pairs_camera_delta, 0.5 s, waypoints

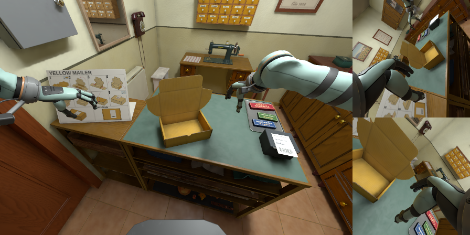R 228 -59 513, 0 72 70, -19 -68 70, 74, tips 13 -4 105, 17 82 106, 3 83 105. L -303 -22 417, 4 53 85, -82 51 -27, 52, tips 12 -7 105, 18 -71 105, 4 -72 105. Base. Head 0 40. Camera 567, 1 -72 -70

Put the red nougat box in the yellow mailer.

R: position x=+11 y=+0 z=+7 rotation rx=-0.4 ry=-0.4 rz=+0.5 grip=-1 thumb thumb_x=+0 thumb_y=+0 thumb_z=+0 index index_x=+0 index_y=+0 index_z=+0 middle middle_x=+0 middle_y=+0 middle_z=+0 | L: position x=+12 y=-5 z=+3 rotation rx=-0.3 ry=-0.4 rz=+0.5 grip=+1 thumb thumb_x=+0 thumb_y=+0 thumb_z=+0 index index_x=+0 index_y=+0 index_z=+0 middle middle_x=+0 middle_y=+0 middle_z=+0 | base forward=+34 left=-54 turn_left=+7.2 | head pan=+0.1 tilt=-0.1
